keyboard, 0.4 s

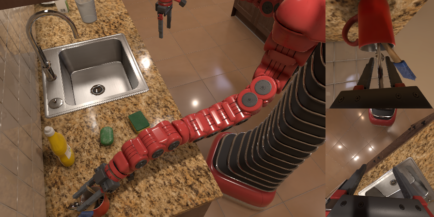R 10 655 992, 0 100 0, -42 0 -91, 80. L -262 750 219, -76 46 -46, 52 -2 -86, 34. Camera 1784, 0 79 62, 100 0 0

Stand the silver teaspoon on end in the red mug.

L> a10 f7 s7
